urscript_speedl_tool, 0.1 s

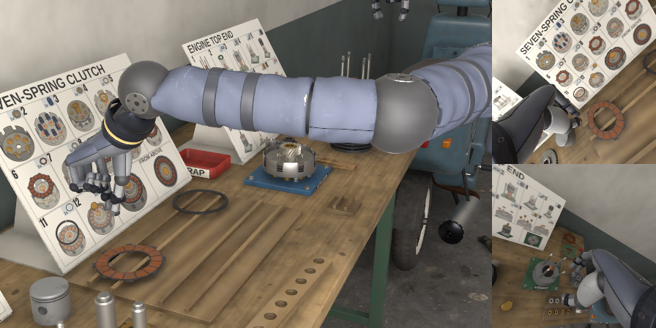R 374 239 1625, 0 100 0, -70 0 71, 54, tips 15 12 125, 24 81 126, 6 82 125, -10 40 66, -22 39 59. L -204 398 831, -1 100 0, 82 1 -57, 0, tips 15 -36 125, 17 -52 126, 6 -44 73, -10 -40 65, -22 -39 59. Base. Camera 532, 0 37 93, 100 0 0

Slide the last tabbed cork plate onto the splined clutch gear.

speedl(in_tool([0.000, 0.000, 0.000, 0.00, 0.00, 0.00]), a=5) # right
rq_move(111) # right
set_thumb([0.000, 0.000, 0.000]) # right
set_index([0.000, 0.000, 0.000]) # right
set_middle([0.000, 0.000, 0.000]) # right
set_ring([0.000, 0.000, 0.000]) # right
set_little([0.000, 0.000, 0.000]) # right
speedl(in_tool([0.000, 0.000, 0.135, 0.02, 0.04, 0.00]), a=5) # left
rq_move(101) # left
set_thumb([0.008, 0.113, -0.022]) # left
set_index([0.005, -0.120, -0.024]) # left
set_middle([0.000, 0.000, 0.011]) # left
set_ring([0.000, 0.000, 0.012]) # left
set_little([0.000, 0.000, 0.000]) # left
set_base([0.000, 0.000, 0.00])
